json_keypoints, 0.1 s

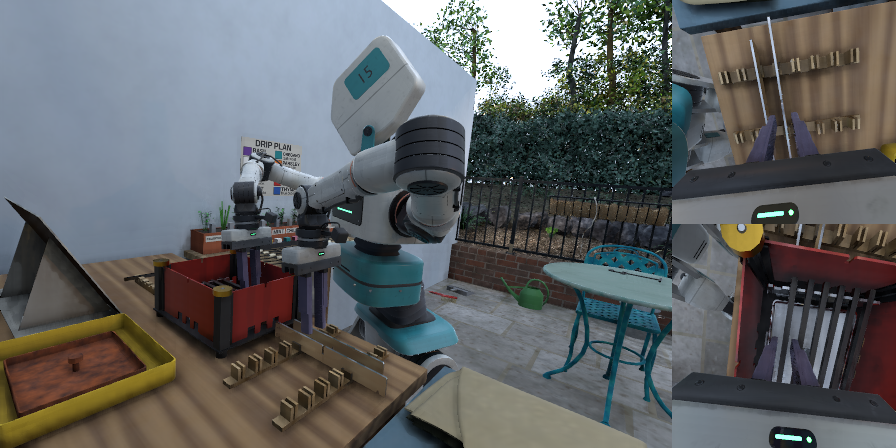R 386 -39 69, -7 12 -99, 86 50 0, 24. L 288 206 78, -5 9 -99, 88 47 0, 28. Base. Camera 500 822 387, -37 -92 -14, -93 36 7
{"right": {"points": [394.5, -54.2, 188.3, 367.1, -50.6, 69.4, 405.2, -28.3, 69.5]}, "left": {"points": [293.1, 195.4, 197.5, 308.8, 217.5, 78.2, 266.3, 194.7, 78.1]}, "base": [0.0, 0.0, 0.000]}

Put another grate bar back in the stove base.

{"right": {"points": [395.3, -53.9, 188.3, 367.8, -50.3, 69.4, 406.3, -27.8, 69.6]}, "left": {"points": [293.0, 195.6, 197.2, 308.7, 217.6, 77.8, 266.1, 194.9, 77.8]}, "base": [0.1, 0.0, 0.000]}
